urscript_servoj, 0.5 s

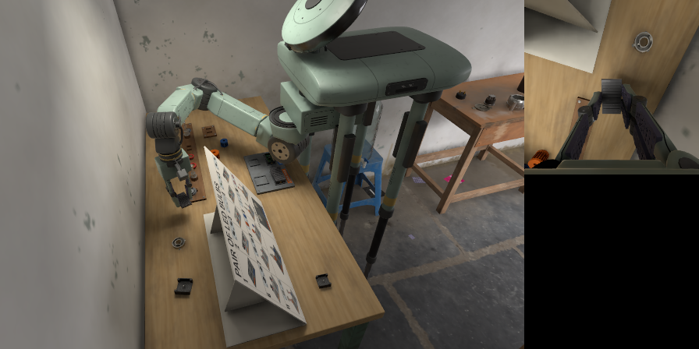R joints 49 105 -67 118 -65 99 -33, 602 100 966, -1 6 -100, 95 30 1, 31. Torso joints 598. Base. Camera 531 853 1657, -18 -74 -65, -96 26 -3
servoj([0.8608, 1.8274, -1.1775, 2.0517, -1.1283, 1.7308, -0.5838])
rq_move(189)
set_torso([0.598])
set_base([0.000, 0.000, 0.0000])

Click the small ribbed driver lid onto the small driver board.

servoj([1.3301, 1.8046, -1.0342, 2.3085, -0.9945, 1.7389, -0.6045])
rq_move(211)
